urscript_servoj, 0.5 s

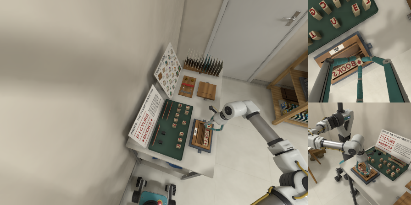R joints 117 57 -110 86 -78 79 -85, 622 -295 64, 8 10 -99, 38 -92 -6, 24, tips 0 -19 199, 12 7 198, -18 11 199. Torso joints 227. Camera 187 5 936, 53 12 -84, 20 -98 -1
servoj([2.0399, 1.0004, -1.9186, 1.5065, -1.3568, 1.3775, -1.4922])
rq_move(221)
set_thumb([0.000, -0.019, 0.199])
set_index([0.012, 0.007, 0.198])
set_middle([-0.018, 0.011, 0.199])
set_torso([0.227])

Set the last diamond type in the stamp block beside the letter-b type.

servoj([2.0522, 0.9530, -1.9514, 1.5206, -1.4084, 1.3984, -1.4334])
rq_move(242)
set_thumb([0.000, -0.016, 0.199])
set_middle([-0.016, 0.006, 0.198])
